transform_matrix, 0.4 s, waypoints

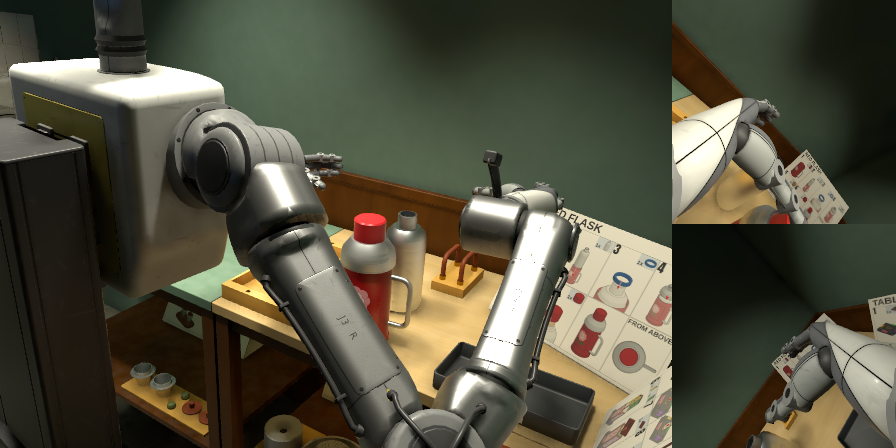R 515 -377 437, 67 73 -15, 73 -68 -6, 91, tips 10 -1 135, 25 104 137, 6 107 136, -11 44 70. L 572 60 355, 45 -89 -3, -89 -45 1, 104, tips 7 28 124, 25 -129 123, 7 -131 124, -11 -131 119. Base. Camera -387 -760 752, 71 59 -38, 65 -76 3
right matrix: 0.149 0.729 0.668 0.515 0.068 -0.681 0.729 -0.377 0.987 -0.063 -0.151 0.437; gripper: 0.091; thumb: 0.010 -0.001 0.135; index: 0.025 0.104 0.137; middle: 0.006 0.107 0.136; ring: -0.011 0.044 0.070
left matrix: 0.023 -0.891 0.454 0.572 -0.019 -0.454 -0.891 0.060 1.000 0.011 -0.028 0.355; gripper: 0.104; thumb: 0.007 0.028 0.124; index: 0.025 -0.129 0.123; middle: 0.007 -0.131 0.124; ring: -0.011 -0.131 0.119
base: 0.000 0.000 0.000

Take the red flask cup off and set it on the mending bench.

right matrix: 0.226 0.882 0.413 0.532 0.382 -0.470 0.796 -0.244 0.896 -0.023 -0.443 0.377; gripper: 0.097; thumb: 0.010 -0.007 0.134; index: 0.025 0.109 0.136; middle: 0.006 0.109 0.136; ring: -0.011 0.044 0.072
left matrix: 0.074 -0.946 0.317 0.550 -0.187 -0.325 -0.927 0.033 0.980 0.009 -0.201 0.238; thumb: 0.006 0.030 0.124; index: 0.025 -0.130 0.122; ring: -0.011 -0.132 0.119
